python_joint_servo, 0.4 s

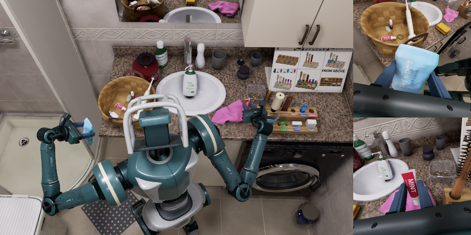R joints -48 5 90 132 -87 63 -32, 152 -552 1040, 86 -29 -42, -32 -95 -1, 23. L joints 28 48 -2 119 -78 93 -34, 397 200 1086, 14 -77 -62, -98 -18 0, 61. Torso joints 418. Base. Camera -460 182 2327, 48 -25 -84, -49 -87 -2
right.servo_j([-0.843, 0.082, 1.579, 2.311, -1.519, 1.095, -0.559])
right.gripper.move(0.023)
left.servo_j([0.488, 0.841, -0.029, 2.075, -1.360, 1.616, -0.593])
left.gripper.move(0.061)
torso.move(0.418)
base.move(0.000, 0.000, 0.000)

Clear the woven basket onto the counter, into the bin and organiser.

right.servo_j([-0.862, 0.064, 1.745, 2.066, -1.299, 1.180, -0.791])
right.gripper.move(0.019)
left.servo_j([0.489, 0.841, -0.030, 2.075, -1.360, 1.616, -0.592])
left.gripper.move(0.059)
